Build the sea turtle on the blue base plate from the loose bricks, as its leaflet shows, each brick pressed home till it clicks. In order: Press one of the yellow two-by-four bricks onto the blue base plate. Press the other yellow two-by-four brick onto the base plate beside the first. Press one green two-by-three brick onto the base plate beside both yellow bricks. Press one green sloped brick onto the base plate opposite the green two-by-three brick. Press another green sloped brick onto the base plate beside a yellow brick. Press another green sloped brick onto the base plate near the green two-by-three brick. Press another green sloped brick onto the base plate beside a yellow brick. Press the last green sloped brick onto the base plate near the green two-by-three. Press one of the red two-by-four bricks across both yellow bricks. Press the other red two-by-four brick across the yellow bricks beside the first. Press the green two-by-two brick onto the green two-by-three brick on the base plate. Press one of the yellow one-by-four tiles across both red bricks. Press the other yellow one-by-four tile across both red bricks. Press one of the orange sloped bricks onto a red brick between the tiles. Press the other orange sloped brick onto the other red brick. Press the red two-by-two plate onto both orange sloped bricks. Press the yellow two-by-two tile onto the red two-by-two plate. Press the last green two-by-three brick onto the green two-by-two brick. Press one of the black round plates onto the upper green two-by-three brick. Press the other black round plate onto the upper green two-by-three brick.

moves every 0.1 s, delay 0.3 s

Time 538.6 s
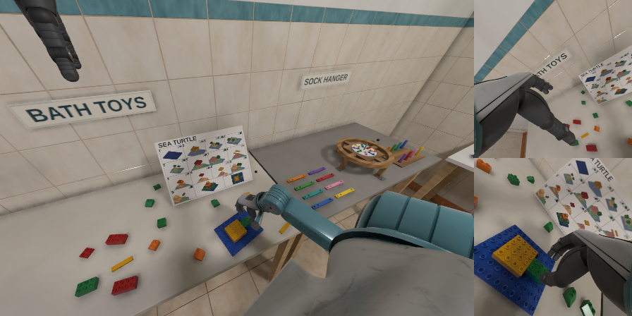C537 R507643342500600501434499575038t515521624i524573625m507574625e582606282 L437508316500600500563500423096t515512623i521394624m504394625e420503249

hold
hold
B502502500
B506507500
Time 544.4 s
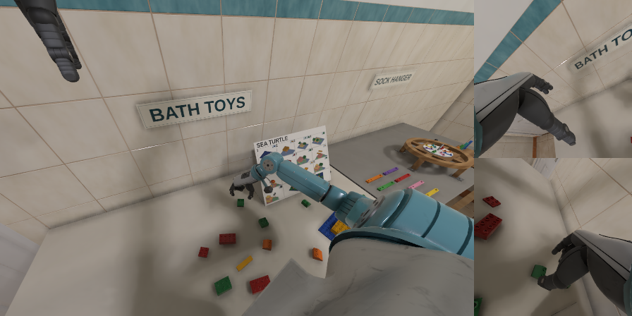C537 R503637362500600500402500520036t515514625i515585626m506544575e579592311 L437508316500600500563500423096t515512623i521394624m504394625e420503248

R500502500t500505499i500492499m500500498
Rt500501500i499499500m500500499
Rt500506499i500494499
Rt500500501i500502500m500500501
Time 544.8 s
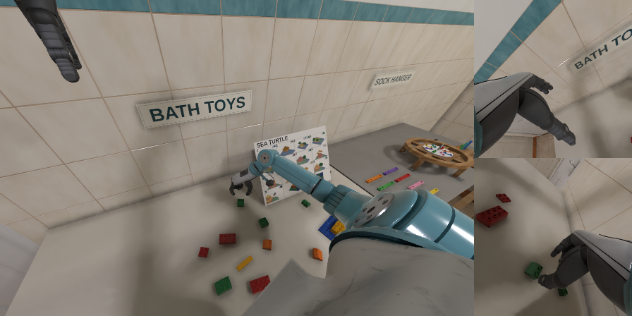C537 R502640366500600500400500504031t515515625i515578626m506544575e574592315 L437508316500600500563500423096t515512623i521394624m504394625e420503248

Rt500499500
hold
Rt500499500
R500501500
R500508499
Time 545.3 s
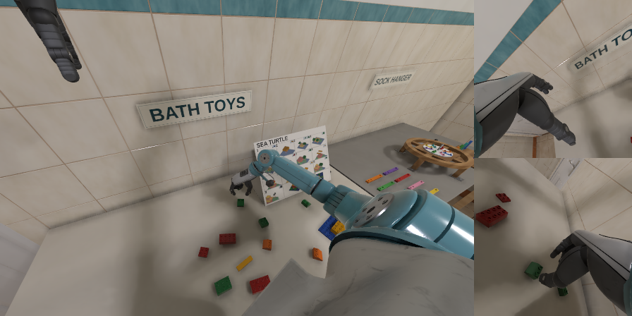C537 R502640366500600500400500505027t515518625i515576625m506544574e574592315 L437508316500600500563500423096t515512623i521394624m504394625e420503248

R501515498500500499500
R501521497
R501522498
R501519499500501500500
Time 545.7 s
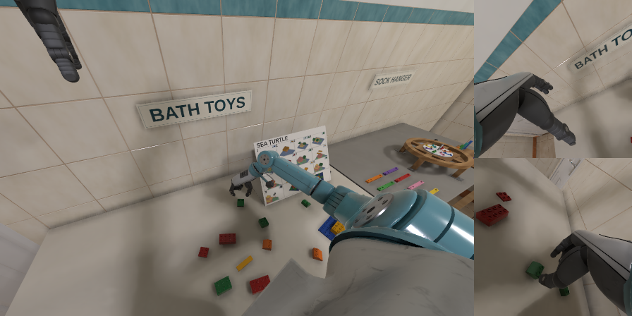C537 R502642365500600500400500505029t515517624i515577625m506544574e574592315 L437508316500600500563500423096t515512623i521394624m504394625e420503249

R500512500t501503500i500497500
R499507499i500498500
R500503500t500507499i500494499m500500498
Rt500501500i499500500m501500500
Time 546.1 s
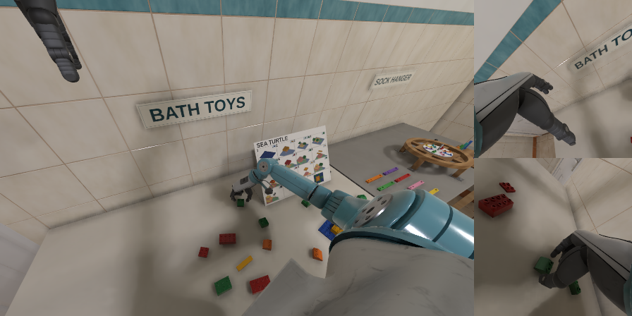C537 R503651365501600500400501505028t515517624i515577625m506544574e572595313 L437508316500600500563500423096t515512623i521394624m504394625e420503248

Rt500505499i500495499m500500499
Rt500500501i500499500m500500501
Rt500503500i500496500
Rt500503501
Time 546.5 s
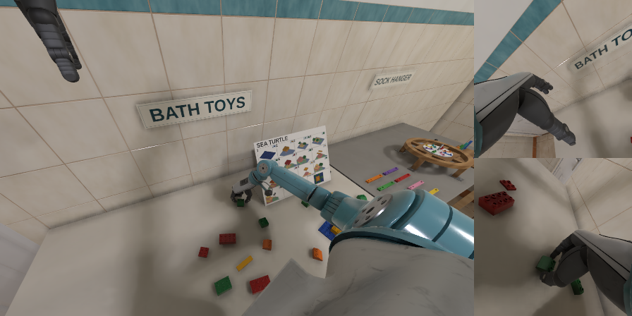C537 R503652365500600500400500505020t515522624i515572625m506543573e572595312 L437508316500600500563500423096t515512623i521394624m504394625e420503248

Rt500505500i500497501
Rt500505500i500497500
Rt500501500i500499500
Rt500506499i501495499m500500499
Rt500511497i501489497m500500497
Rt501515496i502485496
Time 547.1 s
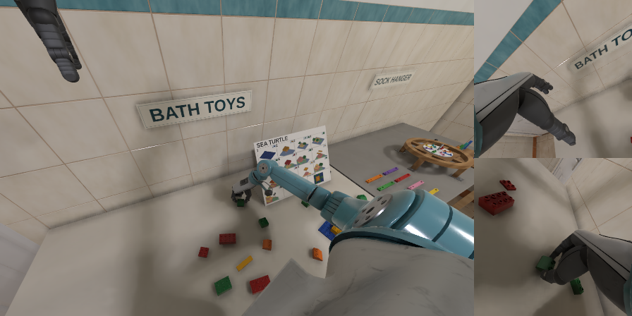C537 R503652365500600500400500505016t515526625i515570626m506543574e572595312 L437508316500600500563500423096t515512623i521394624m504394625e420503248

Rm500500497
Rm500500497
Rt501514496m500500497
Rm500500497
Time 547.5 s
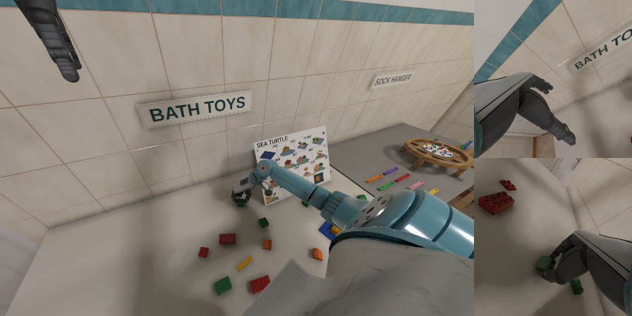C537 R503652365500600500400500505014t515527624i515569625m506543571e572595312 L437508316500600500563500423096t515512623i521394624m504394625e420503248

R500498500
R501488499m500500497
R505476498
R519466491500504500500m500500497
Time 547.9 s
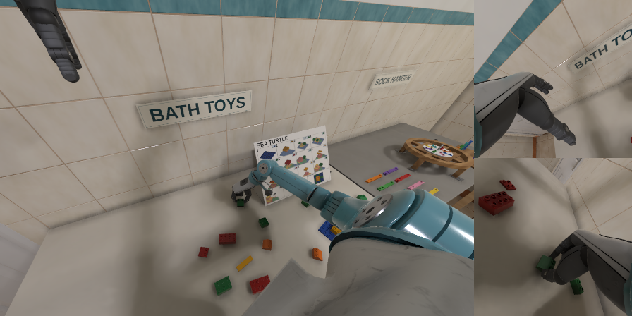C537 R503652365500600500400500505014t515528624i516569625m506544568e572595312 L437508316500600500563500423096t515512623i521394624m504394625e420503248

R534461484500509500500
R545466479500513500500
R550474476499514500500t502514496m500501499e551478466
R553481475499514501500e543486454
